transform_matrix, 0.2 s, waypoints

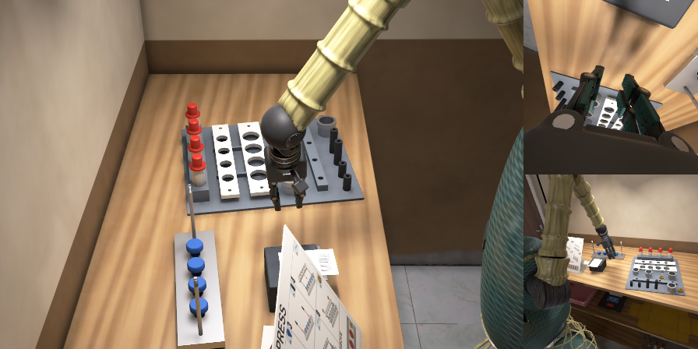R 614 -33 140, 7 -30 -95, 89 45 -7, 33. Base. Camera 200 1129 1088, 31 -75 -59, -93 -37 -2
matrix: -0.445 0.892 0.075 0.614 0.842 0.446 -0.304 -0.033 -0.305 -0.072 -0.950 0.140; gripper: 0.033
base: 0.000 0.000 0.000

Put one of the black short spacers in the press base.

matrix: -0.347 0.936 0.065 0.599 0.863 0.345 -0.370 -0.085 -0.369 -0.072 -0.927 0.143
